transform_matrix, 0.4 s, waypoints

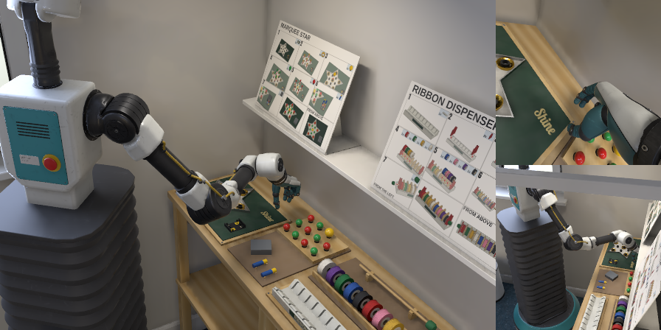R 473 -520 76, 0 0 -100, 91 -42 0, 43, tips 15 18 124, 23 75 126, 6 75 125, -10 40 66, -21 39 59. Base. Camera -1188 -743 1160, 85 18 -49, 21 -98 1
matrix: 0.418 0.908 0.001 0.473 0.908 -0.418 -0.004 -0.520 -0.003 0.003 -1.000 0.076; gripper: 0.043; thumb: 0.015 0.018 0.124; index: 0.023 0.075 0.126; middle: 0.006 0.075 0.125; ring: -0.010 0.040 0.066; little: -0.021 0.039 0.059
base: 0.000 0.000 0.000

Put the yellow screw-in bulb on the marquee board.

matrix: 0.793 0.609 -0.006 0.403 0.609 -0.793 -0.010 -0.653 -0.011 0.005 -1.000 0.078; gripper: 0.042; index: 0.024 0.075 0.126; little: -0.022 0.039 0.059
